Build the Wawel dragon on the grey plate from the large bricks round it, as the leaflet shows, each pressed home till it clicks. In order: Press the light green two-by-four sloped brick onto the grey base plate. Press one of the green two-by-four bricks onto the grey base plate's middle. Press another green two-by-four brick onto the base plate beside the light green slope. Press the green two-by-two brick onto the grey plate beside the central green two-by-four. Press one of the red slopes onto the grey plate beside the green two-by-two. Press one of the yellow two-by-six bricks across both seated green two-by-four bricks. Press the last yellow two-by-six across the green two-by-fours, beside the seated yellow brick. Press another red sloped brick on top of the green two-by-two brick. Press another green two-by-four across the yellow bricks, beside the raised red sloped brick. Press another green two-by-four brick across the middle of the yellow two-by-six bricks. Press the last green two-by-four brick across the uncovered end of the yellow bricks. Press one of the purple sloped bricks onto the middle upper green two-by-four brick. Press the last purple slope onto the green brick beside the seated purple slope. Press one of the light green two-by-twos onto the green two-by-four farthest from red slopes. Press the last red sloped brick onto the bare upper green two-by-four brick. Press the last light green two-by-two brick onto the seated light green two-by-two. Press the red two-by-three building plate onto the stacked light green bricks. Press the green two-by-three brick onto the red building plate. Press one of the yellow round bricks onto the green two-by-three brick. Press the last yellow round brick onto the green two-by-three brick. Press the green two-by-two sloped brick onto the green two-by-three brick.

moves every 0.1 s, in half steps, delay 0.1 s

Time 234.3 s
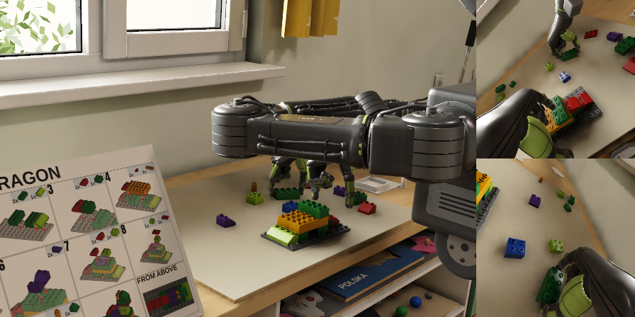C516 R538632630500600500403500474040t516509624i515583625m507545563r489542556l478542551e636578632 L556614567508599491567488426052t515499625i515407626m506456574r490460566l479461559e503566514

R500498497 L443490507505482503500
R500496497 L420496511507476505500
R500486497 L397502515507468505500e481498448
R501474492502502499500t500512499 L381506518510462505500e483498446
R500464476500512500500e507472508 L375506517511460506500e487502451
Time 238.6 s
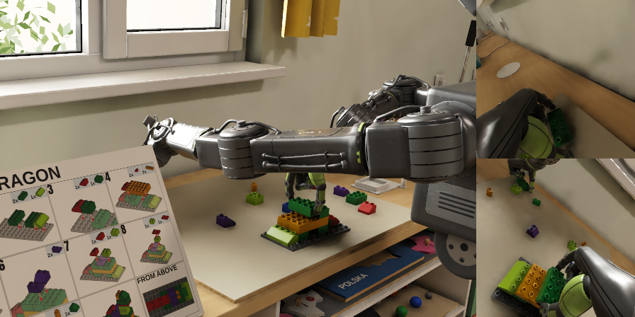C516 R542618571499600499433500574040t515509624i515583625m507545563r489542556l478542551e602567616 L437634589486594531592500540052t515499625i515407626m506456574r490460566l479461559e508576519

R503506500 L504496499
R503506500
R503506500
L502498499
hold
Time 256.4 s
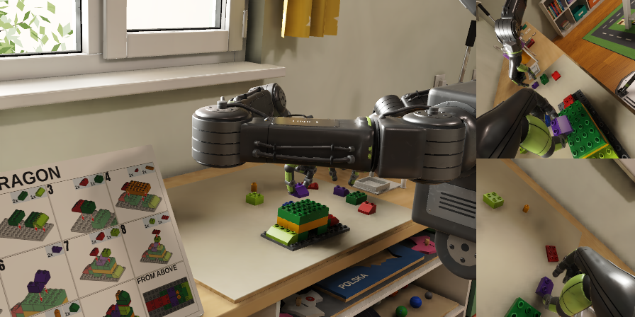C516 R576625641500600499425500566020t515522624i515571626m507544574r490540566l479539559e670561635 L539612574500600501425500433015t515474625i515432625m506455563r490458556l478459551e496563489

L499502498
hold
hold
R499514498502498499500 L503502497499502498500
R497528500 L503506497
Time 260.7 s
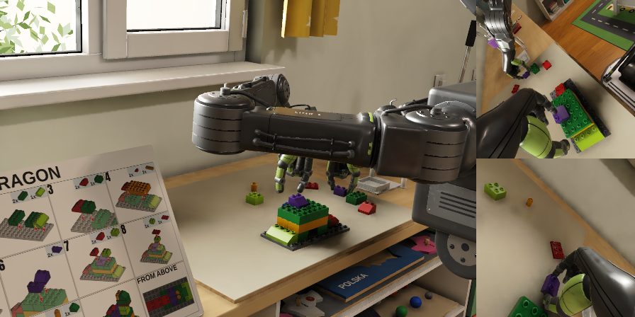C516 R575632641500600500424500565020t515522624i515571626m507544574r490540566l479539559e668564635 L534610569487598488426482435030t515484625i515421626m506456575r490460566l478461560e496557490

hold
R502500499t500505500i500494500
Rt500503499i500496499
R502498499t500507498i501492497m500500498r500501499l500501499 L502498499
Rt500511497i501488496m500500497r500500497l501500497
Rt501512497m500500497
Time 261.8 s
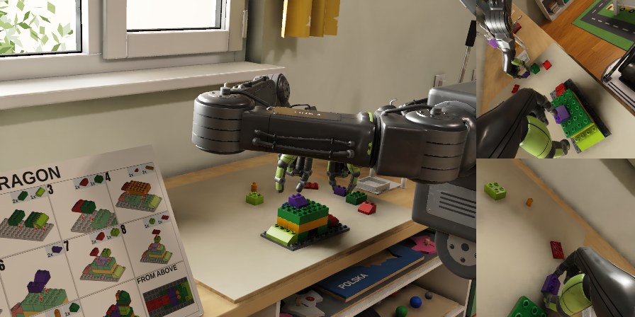C516 R575631641500600500424500565015t515525624i515567625m507544568r490540560l479540554e668564635 L534610570487598488426482435028t515483625i515423625m506456575r490460566l478461560e496557491

R491464474501486502500m500500497r500501497l500500498 L485498544505498496500
R481460450500474500500 L480508562506496495500
R470456428499460498500t500512498m500500497l500501498 L473518582505496493500i501500500
R464456412500450500500 L466524592508496493500e519520571
R459458400500446500500m500501498r499501499 L466530595509496492500e524524574
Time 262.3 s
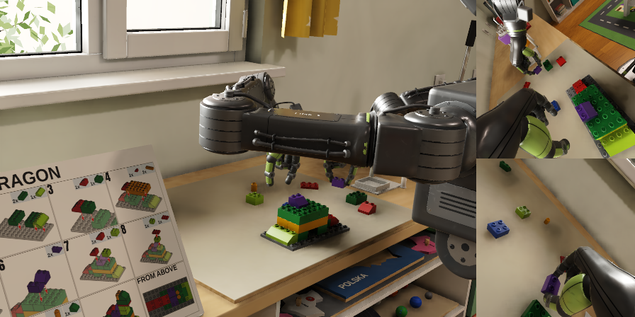C516 R570622629500600500411500546015t515525624i515567625m507544564r490541557l479540552e667561635 L529612586492599491427488432028t515483625i515423625m506456575r490460566l478461560e498560501

R460460395500444500500 L467532594508496493500
R458462393500442500500 L470536591508496493500
R458464393500442500500t501512497r500501499l500501499e435476501 L471538586509496495500
R457466392497442500500e426476497 L475536572507496496500
R458468393497442500500e423478493 L480532554506496498500
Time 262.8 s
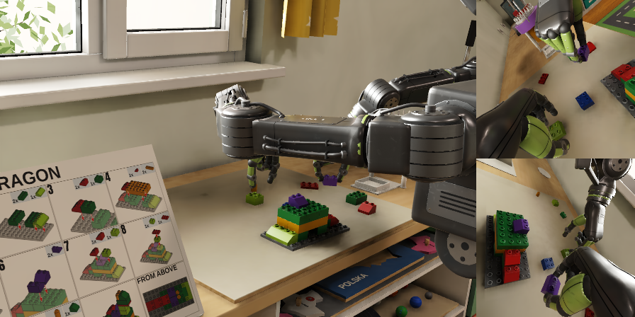C516 R559612602500600501400500495016t515525625i515567625m507545563r490542556l478542551e654555636 L520622611499600497430497429028t515483625i515423625m506456575r490460566l478461560e507568521

R458470393498440501500 L487526535504498499500
R458472393500442500500 L493520519
R462478401500448500500 L498510507502500499500
R468484417500454500500
R477492436498464501500
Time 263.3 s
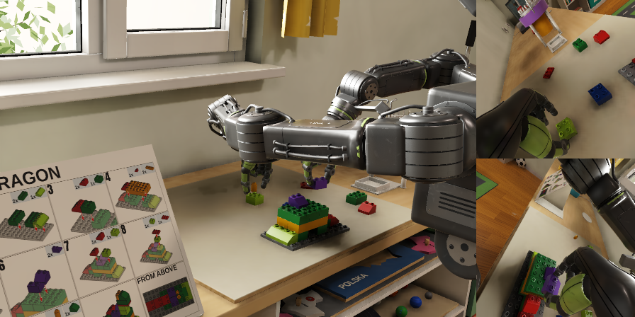C516 R549606575500600501416501446016t515525624i515567625m507545563r490542556l478542551e631551632 L518628618501600499430500428028t515483625i515423625m506456575r490460566l478461560e515572531

R484500453498474501500 L502498499501500502500
R492508475498486501500
R498514491
R502514499
R503508500
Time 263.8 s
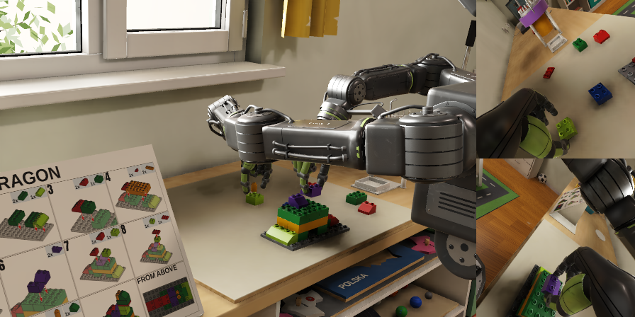C516 R545607567500600500426500433016t515525624i515567625m507545563r490542556l478542551e622554629 L518628618500600500430500428028t515483625i515423625m506456575r490460566l478461560e515572531

L500496497
R502500499
hold
hold
R502502499502500496500 L504512499t500495500i500504500
R502506499503500495500e490490495 L504526499
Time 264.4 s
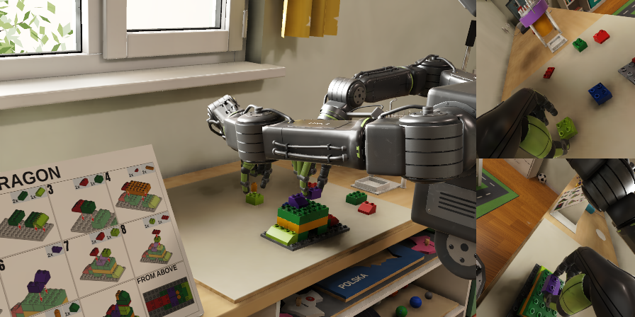C516 R545608567500600500426500433016t515525624i515567625m507545563r490542556l478542551e622555629 L518628618500600500430500428028t515483625i515423625m506456575r490460566l478461560e515573531

R500512500 L503530497t500495500i500505500
R500518500 L503522497t500495500i500504500
R502520499 L502512499t500495500i500504500
R500516500 Lt500495500i500504500
R500512500 Lt500495500i500504500
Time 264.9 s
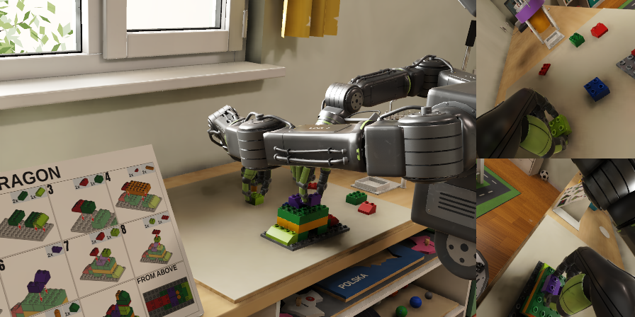C516 R545613567502600501426503433016t515525624i515567625m507545563r490542556l478542551e621556629 L518634618500600500430500428017t515475625i516430625m506456575r490460566l478461560e516576531

R502512499 Lt500498499i500501500
R502508499 Lt500494498i500505499m500500498r500499499l500500499
R502506499 Lt501490497i501510498m500500497r500500497l501500497
R502506499 Lt501489497i501512497m500500497
R502506499 Lt501489497m500500497r500500497l501499497
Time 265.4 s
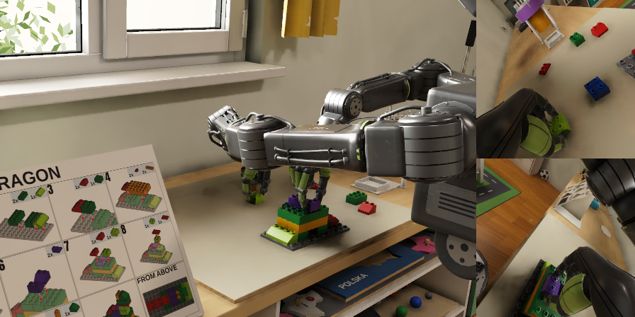C516 R545615567502600501426503433016t515525624i515567625m507545563r490542556l478542551e621557629 L518634618500600500430500428014t515473624i515430625m506456573r490460565l478461558e516576531

Lm500500497r500500497l501499497
Lm500500497
Lm500500497r500500497l500500498
Lm500500497r500499497l500500498
hold
Lm500500497r500499497l500499498
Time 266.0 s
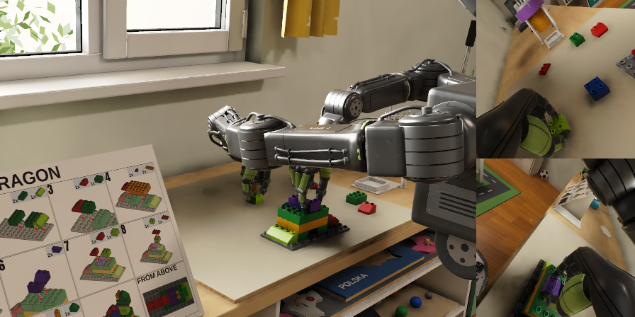C516 R545616567502600501426502433016t515525624i515567625m507545563r490542556l478542551e621558629 L518634618500600500430500428014t515473624i515431625m507456567r490460560l479460554e516576531

R502502499t500509498i501492499r500501500
Rt500503500i500497500r500501500
R502498499t500499500i500501500r500499500 Lt500489498m500499498r500499499l500499499
R502490499t500497500i500503500r500499500
R502478499502500499500t500495500i500505500
R503466500506500495500t500491500i500509500m500499505r500499504l500498504 Lr500499499
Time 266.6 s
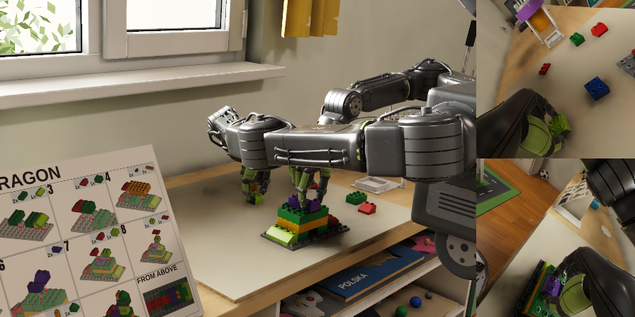C516 R545614567503600502426503433021t515522624i515570625m507545563r490542556l478542551e621557629 L518634618500600500430500428015t515473624i515431625m507455563r490458557l478459551e516576531

R505464503509500489500t500494500i500507500m500500506l500499503
R518470518512500487500m500500506r500499507l501498506
R530480532514500485500m499500506l501499503
R524496524511502491500r500500504l500500502
R512508508m500499504r500500502l500500502
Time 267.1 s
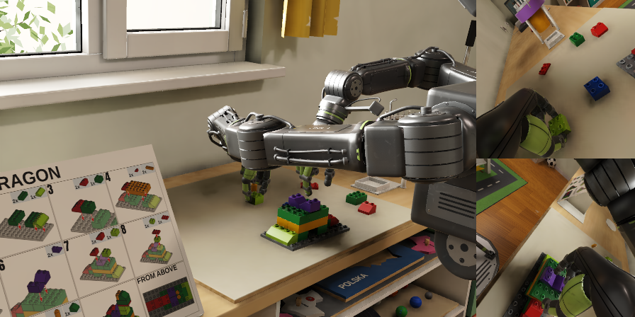C516 R550608572512599511427517434030t515516624i515577625m506544571r490540563l479539556e620550628 L518634618500600500430500428015t515473624i515431625m507455563r490458556l478459551e516576531

R503512500502500499500r500500502
R500512497r500500502e497504500
R500516497l500500502e497504500
R502520499e497508500
R503528500i500502500l501500501e498514501
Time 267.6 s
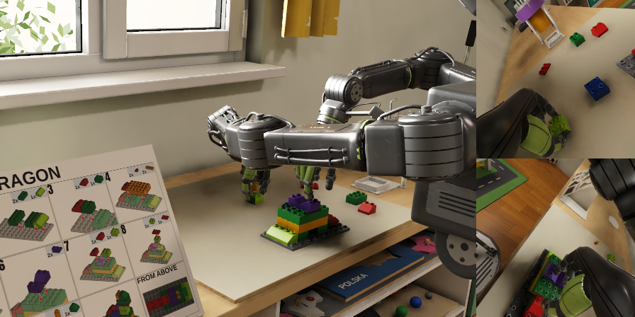C516 R550611572513598512426517435028t515516624i515575625m507543574r490541566l478539559e621550628 L518634618500600500430500428015t515473624i515431625m507455563r490458556l478459551e516576531

R503530500
R507530502i500505501
R508526503i500508502
R510514505i500509503
R511500506i500511503
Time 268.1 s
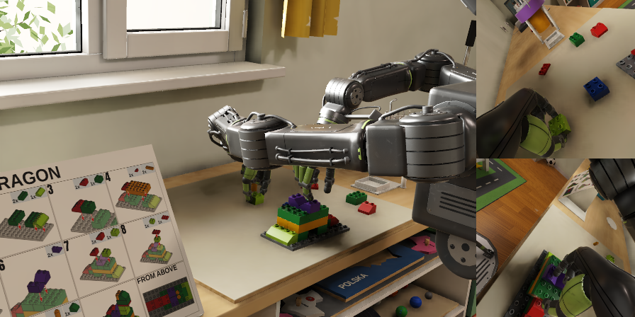C516 R549612572511599511426515434027t515516624i515572624m507543574r490541566l479539559e621552629 L518634618500600500430500428015t515473624i515431625m507455563r490458556l478459551e516576531

R508486503i500511502
R506476500
R502478496i500501500
Ri500496499
Ri500495499
